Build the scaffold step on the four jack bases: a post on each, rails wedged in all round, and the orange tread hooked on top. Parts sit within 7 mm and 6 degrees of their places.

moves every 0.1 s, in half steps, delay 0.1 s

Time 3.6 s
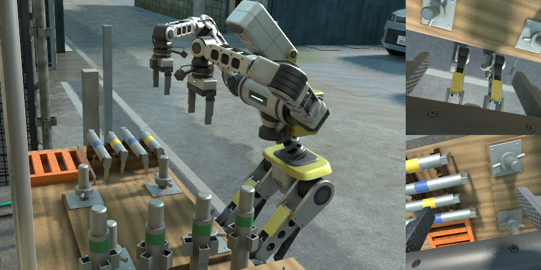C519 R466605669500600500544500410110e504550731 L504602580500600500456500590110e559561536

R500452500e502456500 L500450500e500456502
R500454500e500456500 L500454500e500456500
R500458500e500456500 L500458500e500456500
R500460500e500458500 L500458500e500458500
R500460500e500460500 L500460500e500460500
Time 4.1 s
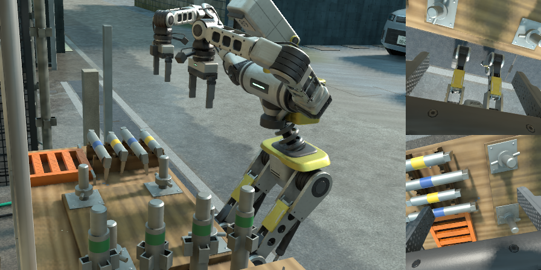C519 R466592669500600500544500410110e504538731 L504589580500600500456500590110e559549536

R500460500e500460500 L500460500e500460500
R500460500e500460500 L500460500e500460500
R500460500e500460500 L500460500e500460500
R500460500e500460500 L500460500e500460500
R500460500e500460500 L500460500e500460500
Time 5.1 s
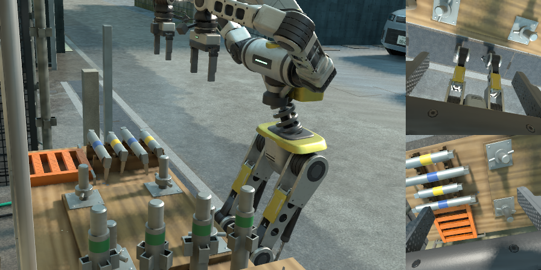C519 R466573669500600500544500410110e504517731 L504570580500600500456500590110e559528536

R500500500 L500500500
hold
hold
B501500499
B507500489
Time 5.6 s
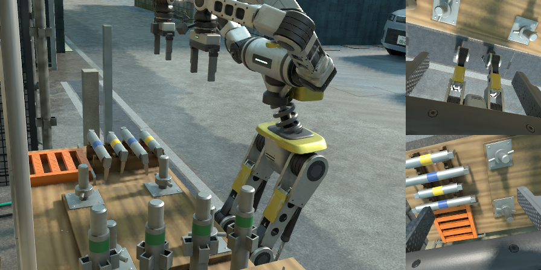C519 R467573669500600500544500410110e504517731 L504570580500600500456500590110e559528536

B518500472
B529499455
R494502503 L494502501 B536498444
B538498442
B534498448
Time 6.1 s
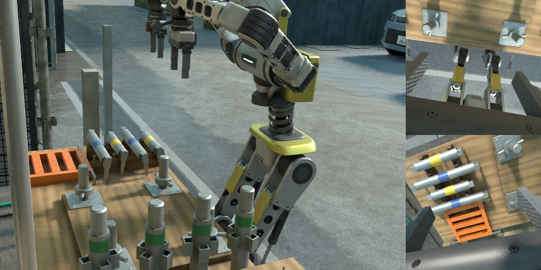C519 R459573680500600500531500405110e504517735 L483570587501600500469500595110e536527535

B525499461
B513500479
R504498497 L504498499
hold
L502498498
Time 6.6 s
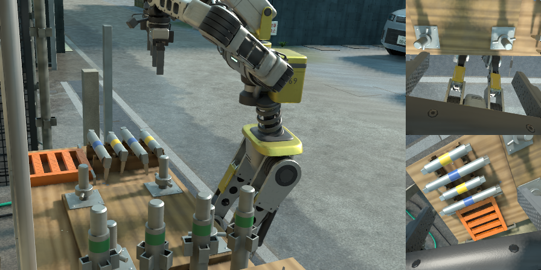C519 R454573688500600500521500402110e505517740 L470570593501600500479500598110e513527537

hold
hold
hold
R510504511502492498460 L497510478498498502480
R519512524502482498460 L492520453499496504500
R529518536503472495471 L486530425497494506500
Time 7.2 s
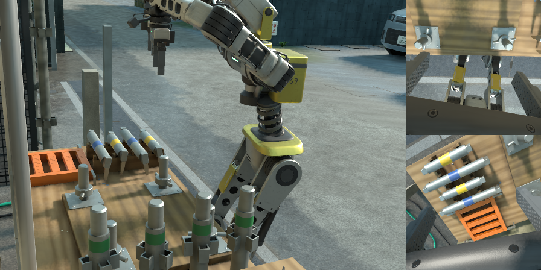C519 R455573689501600500523500403093e506517740 L470570591500600500478500598102e514528536

R537520547503466494500 L481536408497494508500
R539522551503462494500 L480542400497492508500
R539522551505462493500 L480542398495492511500e544532456
R539522551505462493500 L480540400495492511500e547528459
R542522553505462493500 L482540399495492511500
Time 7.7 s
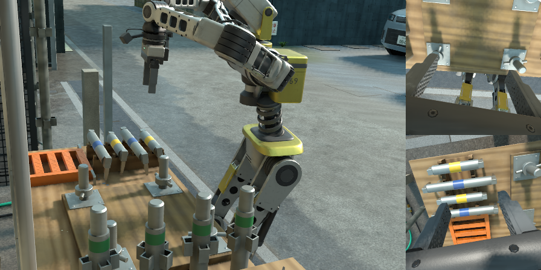C519 R464579701505600504552501415064e511529751 L465580567492600497472501596090e523537523

R540524553505462495500 L480542398495492509500
R537522549505464495500e525570533 L480540402495492509500
R529516538505472495500e519552522 L486530425495494507500
R520510528503482495500e510540513 L491520451497496506500
R515510522503486495500e503540510 L493514463
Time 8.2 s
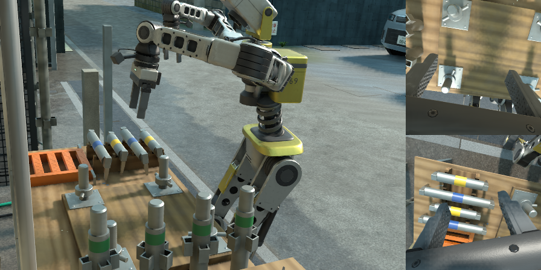C519 R474584714507599509577501436064e517547761 L460591542485599493465502594090e533545515

R515510518504486497500e505534507 L491514463498498502500
R515508518502488498500e513522506 L491514463499496504500
R515508520502486498500e527500506 L492516459497496505500
R520510526503482495500e545474506 L491520451497496505500
R522512531503480495500 L490524445499496506500
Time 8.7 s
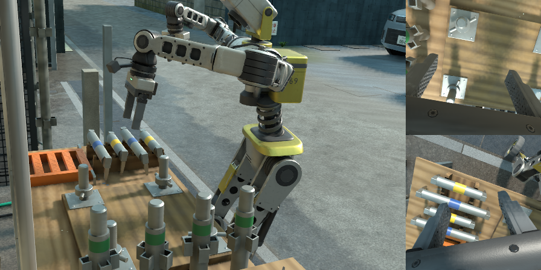C519 R478587719508599512585500447064e520554763 L458595532481598490462502593090e536548513

R525514533501478496500e572444496 L490524439497496506500
R531518538503472495500e579442489 L485530423497494506500
R534520544503466495500 L481536408497492508500
R529516538503470495500 L480540400495492511500
R522510529503478495500 L480540398495492511500
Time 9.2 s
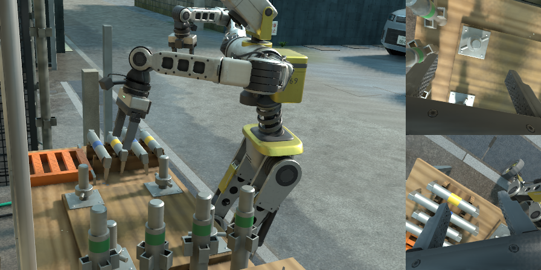C519 R486591729508598517595497469064e540541761 L454603513476596488457501591090e539553512

R512506516502488498500 L480542398495492511500
L480540398495492511500
L480540398495492511500
L481538404495492509500e467516509
L483530422495494509500e471508510
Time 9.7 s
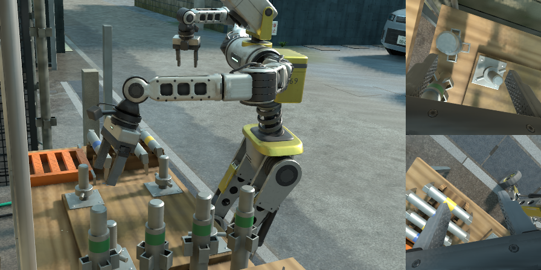C519 R489593733508598519598496479064e546540760 L449614485469593482451500587090e536558512

L486520445497496506500e475512509
L494510471e485510506
hold
hold
hold
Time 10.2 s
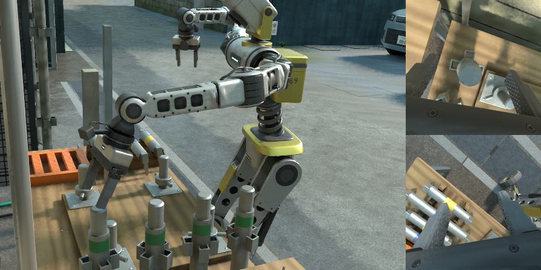C519 R489593732508598519598496479064e546540760 L446619472466592479448500585090e531561513

L498516500498498502500
L498534502
L498558502
L498570502
L500566500
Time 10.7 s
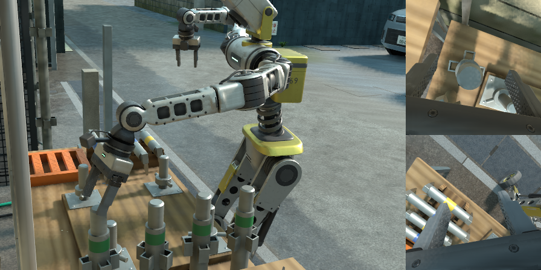C519 R489593733508598519598496479064e546540760 L446626472465591478447500585090e530563514

L500552500
L500538502
L500528500
L500516500
hold
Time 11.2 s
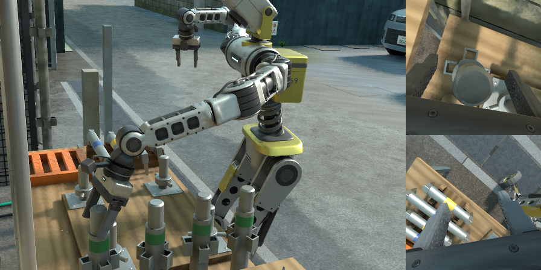C519 R489593733508598519598496479064e546540760 L446639473465591478447500585090e528569515

hold
L500498500500500500460
L500500500500500500460
L500500500500500500460
L500500500500500500460
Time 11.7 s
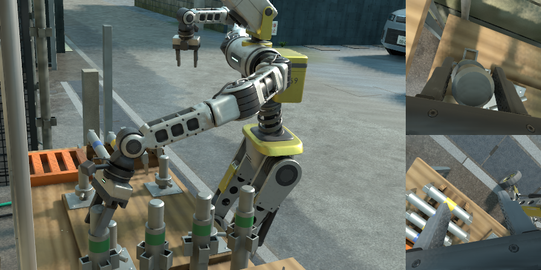C519 R489593733508598519598496479064e546540760 L446640473465591478447500585050e528569515

L500500500500500500460
L500500500500500500490
L500498502500500500490
L498484502500500500490
L497466508
L493436521
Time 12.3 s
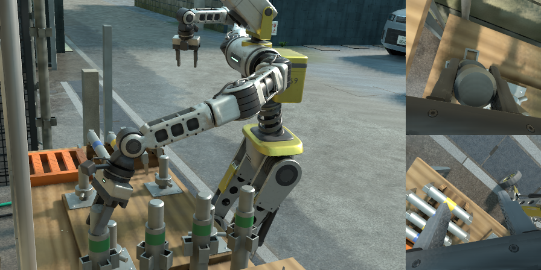C519 R489593732508598519598496479064e546540760 L446639473466591478447501585038e528569515

L485408536500502502500
L481396555
R500502502 L479400567e514452498
L476406574501502504500
L476410574
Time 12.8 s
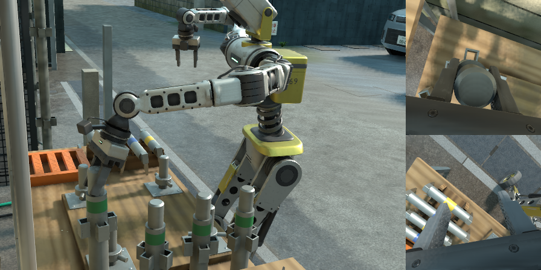C519 R489593732508598519598496479064e546540760 L442618485466592479448500586038e531560514

L474410576
L474414578498502502500
L472428587500504502500
L470446593500504502500
L467466601500504502500
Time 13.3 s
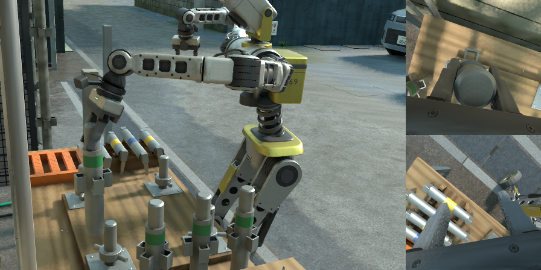C519 R489593732508598519598496479064e545540760 L435599506465591480450500587038e527551516

L466480606e461482526
L468486607500502500500e456482530
L468488605500504500500e451480537
L468488603e451484541
L468486605500504502500e450486545
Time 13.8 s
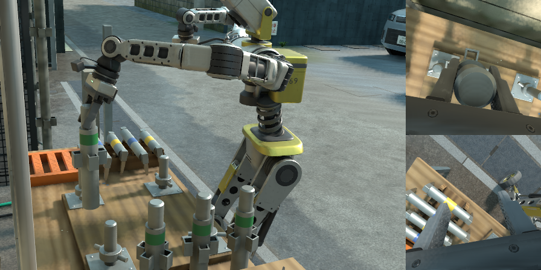C519 R489593732508598519598496479064e546540760 L426597534464591480453500588038e516547524

L468486605e450488549
L468486605500504500500e449488555
L468488603e450490561
L470490603500502500500e451492567
L470488605500502500500e453494573
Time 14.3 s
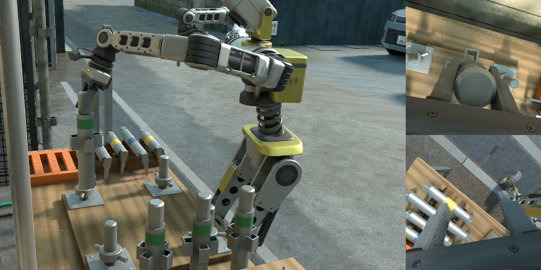C519 R488593732508598519598496479064e546540760 L416596562464591481455500589038e503544538

L470486605500504502500e454496577
L468486605500504502500e459500582
L468486603e460504592
L470488603500504500500e465506600
L471488599e474510603
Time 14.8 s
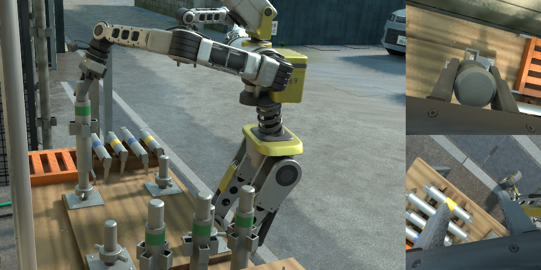C519 R488593732508598519598496479064e546540760 L407595590463591483457500590038e491545560

L477488580e482514589
L483488555498502502500e491510568
L493490525e497502535
L499490506e500496512
Le500496502
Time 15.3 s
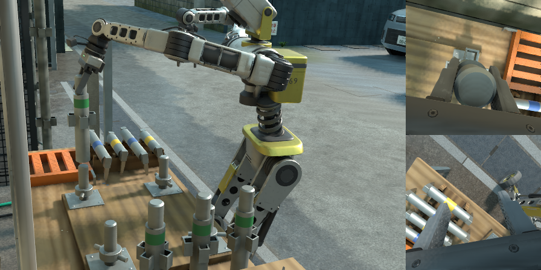C519 R488593733508598519598496479064e546540760 L402595606463591483459500591038e487548581

hold
hold
hold
L504488499
hold
L504488501
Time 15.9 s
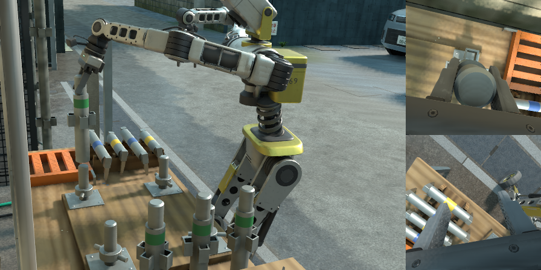C519 R488593732508598519598496479064e546540760 L402595606463591483459500591038e487548581

hold
hold
hold
L504506499
L506524499
L506538499
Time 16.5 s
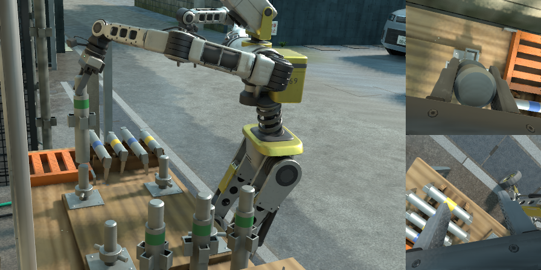C519 R489593733508598519598496479064e546540760 L403596606462591483459500591038e487548580

L504544499502502500500
L502558502
L504572501
L504566501
L504546499
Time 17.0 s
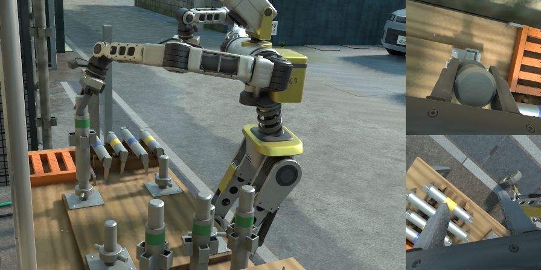C519 R488593732508598519598496479064e546540760 L403614606462591484460499592038e485556577

L502524502
L504514501
hold
hold
hold
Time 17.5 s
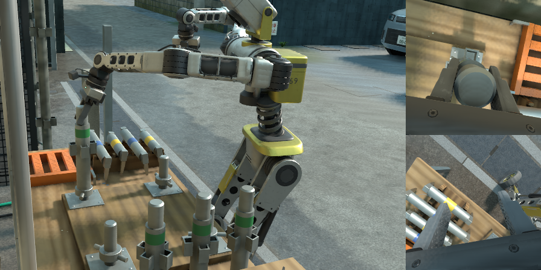C519 R489593733508598519598496479064e546540760 L403621606462591484460500592038e485560577

L500502500500500500532
hold
L502500500
L502498502
L500484500
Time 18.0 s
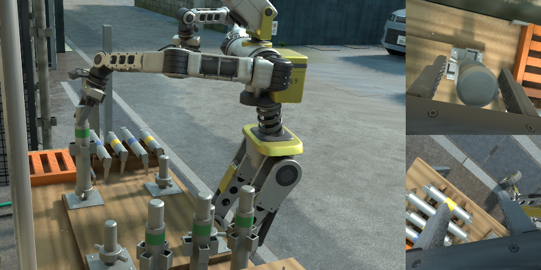C519 R489593733508598519598496479064e546540760 L403620606462591483460500592070e485560577

L500466500500500498520
L503438494
L512418484500498498500
L527424458504492497500
L543448433505488495500
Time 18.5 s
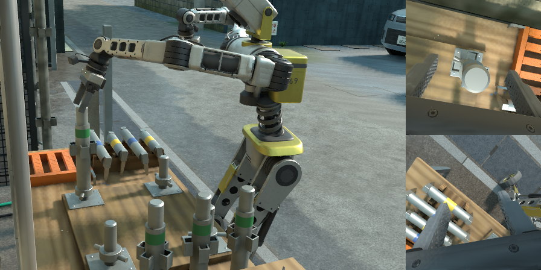C519 R489593733508598519598496479064e546540760 L405606603463591483459500591090e486554576

L553476416507486493500e531464405
L558496411507486493500
L560510409507486493500
L560516409507486493500
L558518409507484491500
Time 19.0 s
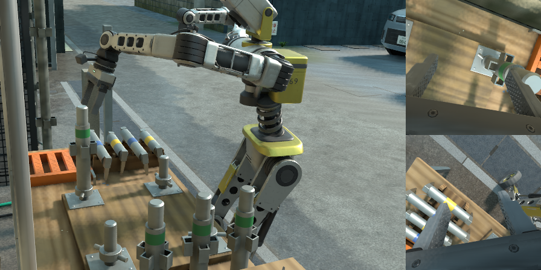C519 R489593733508598519598496479064e546540760 L419602581470594485447497585090e494546551

L558518409505484491500
L558518411505486491500
L560516411507486493500
L558516411507486493500
L558516409507486493500
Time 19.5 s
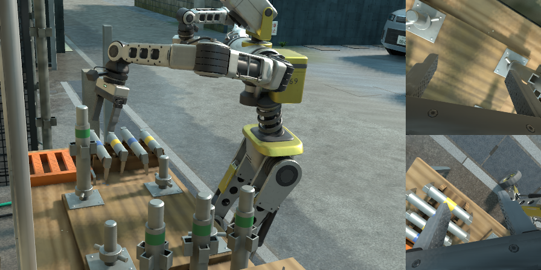C519 R489593733508598519598496479064e546540760 L435607556478597487436496577090e508548530

L558516411505486491500e564508451
L558516411505484491500e563508457
L557516412507484493500e561512461
L558516409507486493500
L558516409505486493500
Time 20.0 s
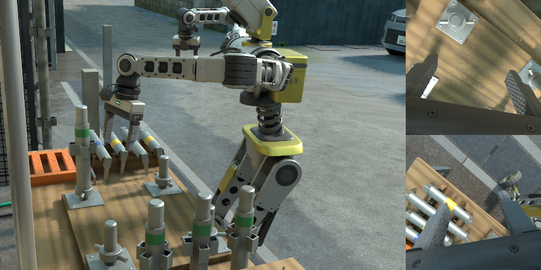C519 R489593733508598519598496479064e546540760 L450611532486599491426496567090e525551517

L558516411505486493500
L557516412505486493500
L558516411507484493500
L558516411507484491500
L558516411505486491500
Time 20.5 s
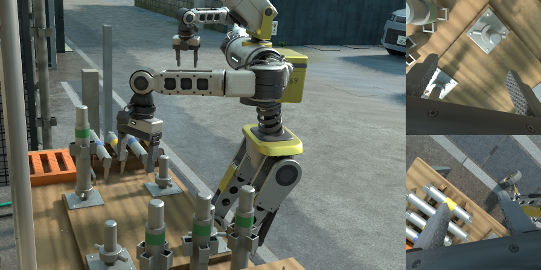C519 R489593733508598519598496479064e546540760 L466615508493600495417497556090e541556510

L557516413505486493500
L553514416505486495500
L543512432503490495500
L532508451503492495500
L517504475
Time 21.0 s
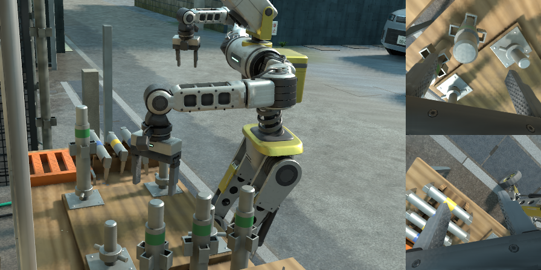C519 R489593732508598519598496479064e546540760 L480619487499600500411499546090e549559509

hold
hold
hold
hold
hold
L498502500e494492501
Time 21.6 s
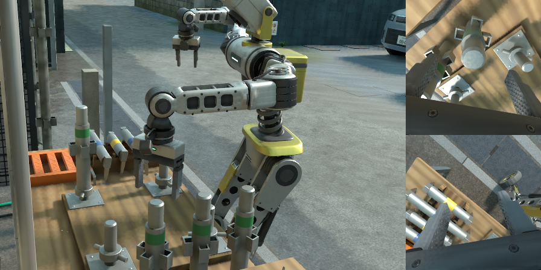C519 R489593733508598519598496479064e546540760 L481620485500600500411499545090e549560508

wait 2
L500500500
hold
L500502500
L500516500
L500534498500502498500
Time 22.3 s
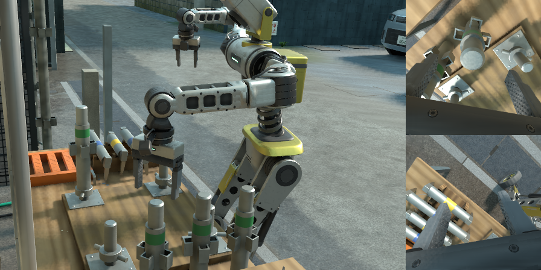C519 R489593733508598519598496479064e546540760 L481620485499600500411499545090e549559509

L500556498
L500568500
L502564500
L500552500
L500538500
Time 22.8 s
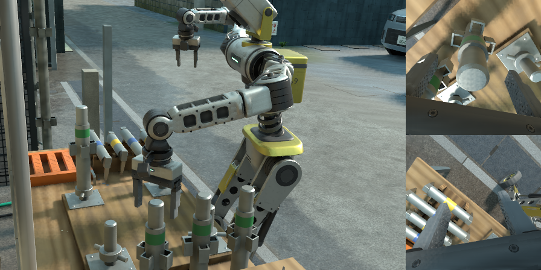C519 R489593732508598519598496479064e546540760 L481634485501600500411500546090e546562509

L500528500
L500514500
hold
hold
L500500500500500500460
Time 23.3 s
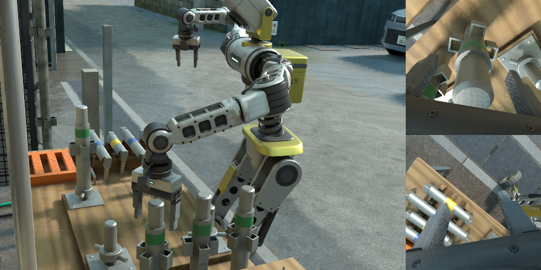C519 R489593732508598519598496479064e546540760 L481640485500600500411500546090e545564509

L500500500500500500460
L500500500500500500460
L500500500500500500460
L500500500500500500461
hold
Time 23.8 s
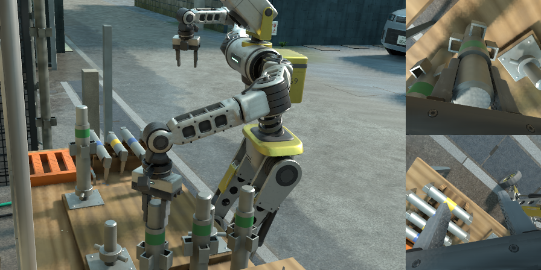C519 R489593733508598519598496479064e546540760 L481640485500600500411500546037e545564509

L500498500
L498486502500502500500
L495470505
L486442512500506500500
L475420522498512502500
L464406533498520502500
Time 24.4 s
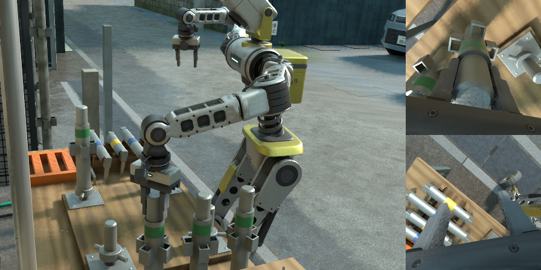C519 R489593732508598519598496479064e546540760 L479634486501600500413501549038e545563509

L457408540500524502500
L450412545500526502500e469466510
L450416547500528502500
L450416547500528502500
L450418547500528502500
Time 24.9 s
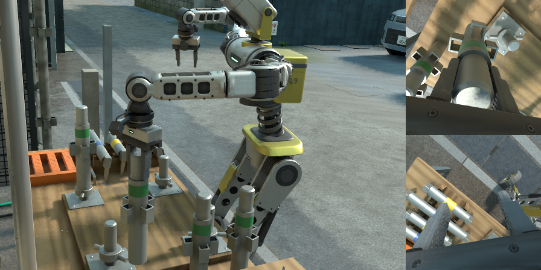C519 R489593732508598519598496479064e546540760 L467613497501600500427500568038e539556511

L448422549498528500500
L447428552498530500500
L445442554500532502500
L445458552500532502500
L455476542500526502500
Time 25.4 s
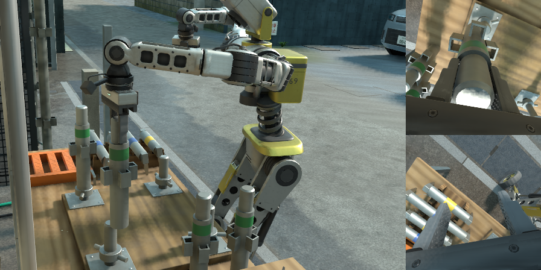C519 R489593732508598519598496479064e546540760 L453596511500600501449500586038e526549518

L470486530498518500500
L488490514
L497490505
hold
hold
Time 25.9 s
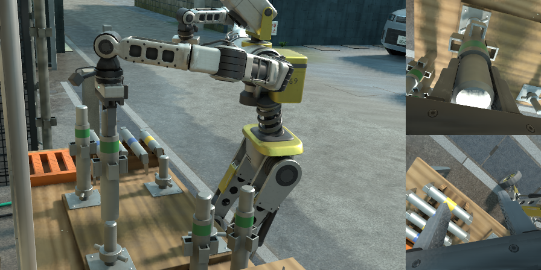C519 R489593732508598519598496479064e546540760 L447595516500600500458500591038e519548522

hold
hold
L504488501
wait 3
L503506504
L503522504
